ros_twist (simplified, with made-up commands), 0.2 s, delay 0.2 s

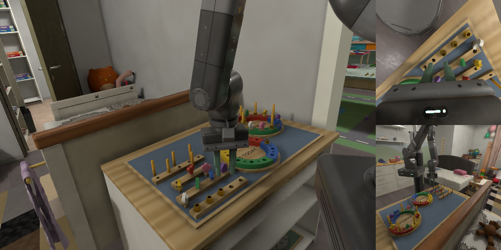R 232 324 85, 1 0 -100, -36 93 -1, 26. Base. Camera -276 232 439, 87 32 -39, 31 -95 -9

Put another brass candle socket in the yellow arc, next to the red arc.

twist: {linear: {x: -0.015, y: 0.009, z: -0.030}, angular: {x: 0.00, y: 0.00, z: 0.00}}
gripper: {position: 0.026}
cmd_vel: {linear: {x: 0.000, y: 0.000}, angular: {z: 0.00}}
